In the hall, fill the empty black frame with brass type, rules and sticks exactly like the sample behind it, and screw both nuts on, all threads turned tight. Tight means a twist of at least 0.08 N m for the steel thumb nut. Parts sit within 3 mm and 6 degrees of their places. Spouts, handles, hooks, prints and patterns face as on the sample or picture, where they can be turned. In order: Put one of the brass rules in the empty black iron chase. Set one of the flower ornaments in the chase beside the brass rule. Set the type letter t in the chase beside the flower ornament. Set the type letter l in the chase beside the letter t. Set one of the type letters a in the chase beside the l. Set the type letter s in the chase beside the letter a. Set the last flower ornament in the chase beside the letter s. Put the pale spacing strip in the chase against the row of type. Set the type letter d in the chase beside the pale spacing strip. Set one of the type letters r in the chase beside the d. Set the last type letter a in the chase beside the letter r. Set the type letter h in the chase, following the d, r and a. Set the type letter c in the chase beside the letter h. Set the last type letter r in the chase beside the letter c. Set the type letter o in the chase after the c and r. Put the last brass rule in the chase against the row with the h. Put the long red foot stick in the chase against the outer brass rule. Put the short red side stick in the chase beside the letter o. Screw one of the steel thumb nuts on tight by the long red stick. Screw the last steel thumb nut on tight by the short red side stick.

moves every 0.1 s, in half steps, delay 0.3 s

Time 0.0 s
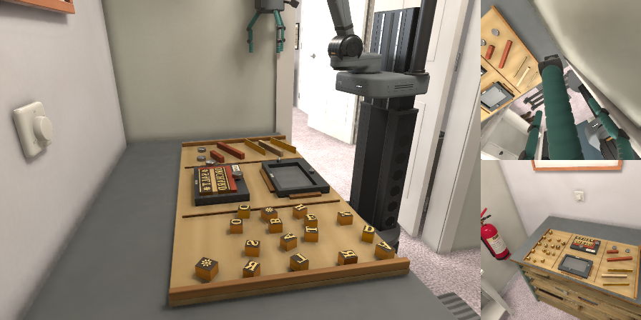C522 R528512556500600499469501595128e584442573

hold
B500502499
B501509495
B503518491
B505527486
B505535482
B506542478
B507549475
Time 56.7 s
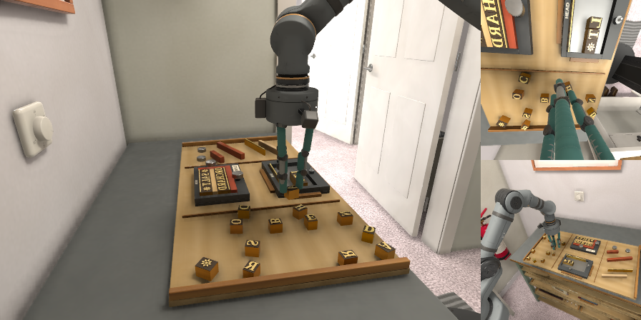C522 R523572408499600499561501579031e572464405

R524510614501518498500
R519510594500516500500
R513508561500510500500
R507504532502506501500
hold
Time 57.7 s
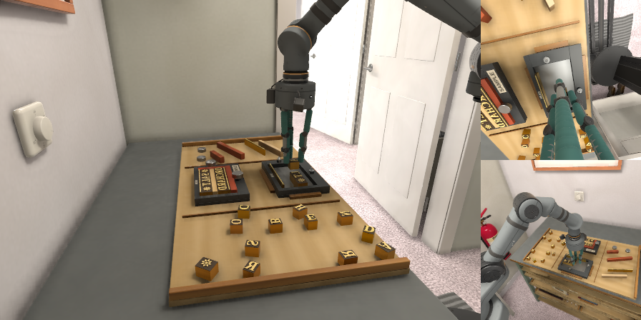C522 R532575448499600499578501563031e574465428

R496500502
R497506501
R500516500
R500522500
R500524500
R500520500
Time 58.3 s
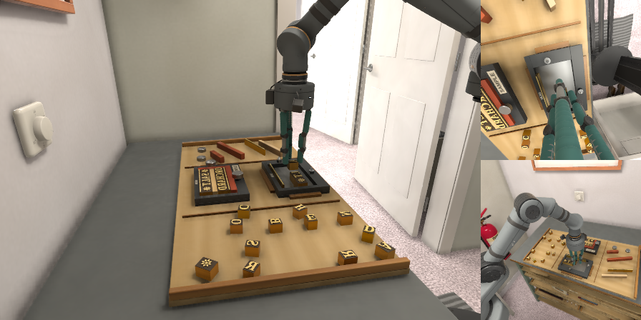C522 R531576448499600499578501563031e573466429

R501516498
R500508496
R501504494
hold
hold
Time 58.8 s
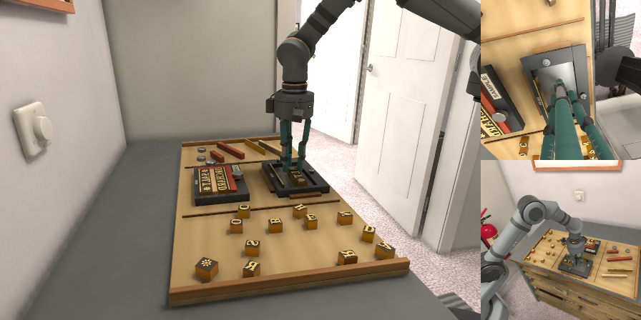C522 R531582448499600499578501563031e572469429

hold
R501500498500500500510
R501500498500500500506
hold
hold
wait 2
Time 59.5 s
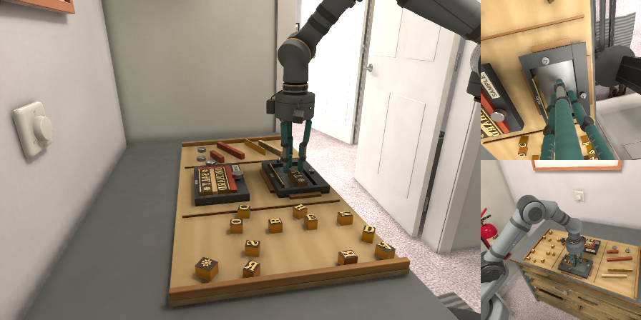C522 R531582447499600499578501563031e572469429

R498494499
R498480499500498500500
R495472488498486499500
R489474471498470499500
R481484449497452501503
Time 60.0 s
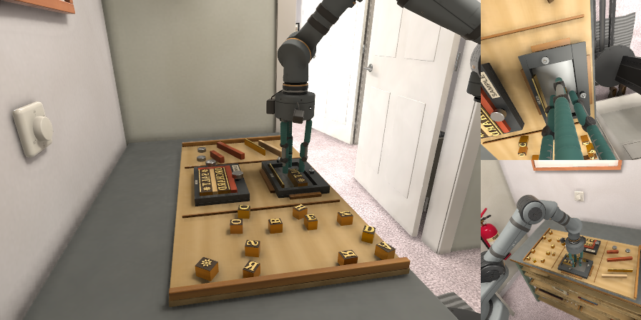C522 R531581447499600499578501563037e572468428

R471494430496432502500
R468500416495418504500
R464500410494414506500
R464500410494412506500
R463500412493412508500
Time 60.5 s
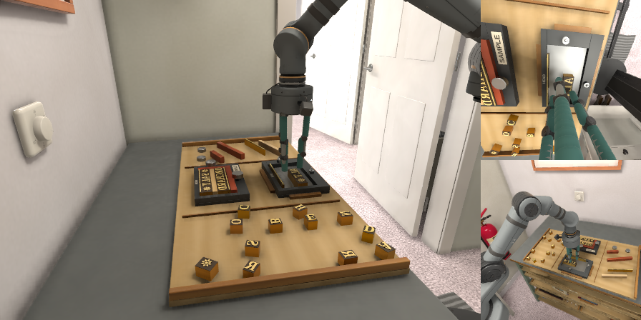C522 R526576434499600496544504590040e571466421

R463500412495412509500
R465500413494412510500
R464502410494412510500
R464502410496414511500
R464504410495414513500
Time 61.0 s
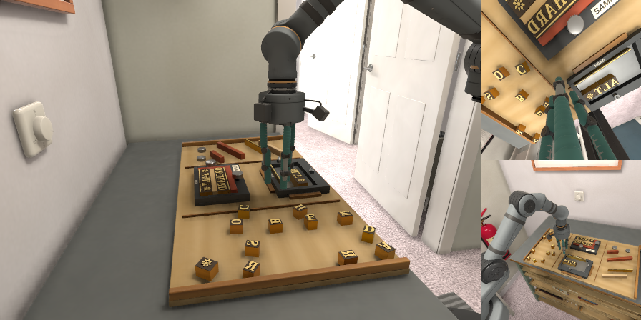C522 R517576410498600491463508592040e566468410

R464506410495412516500
R463508412495412516500
R465510413495414516500
R467510418497420517500
R471508427498430515500
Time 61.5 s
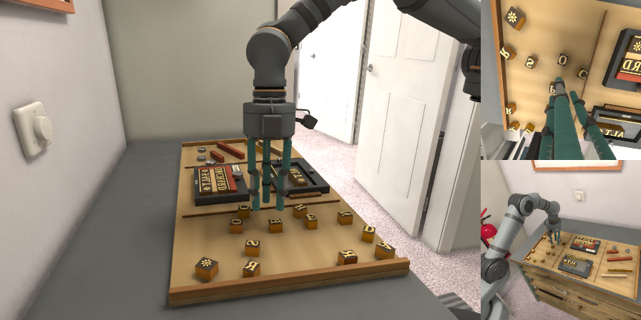C522 R508577385497599484406502535040e561476400

R478504446497448512500
R486502469498470508500
R493500489498486503500
hold
hold
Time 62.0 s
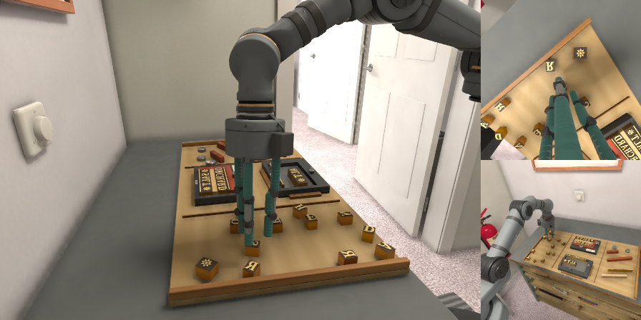C522 R501579366496598480404491473040e557485392

R500500500
hold
R500504500
R503510499
R503514499499500502500
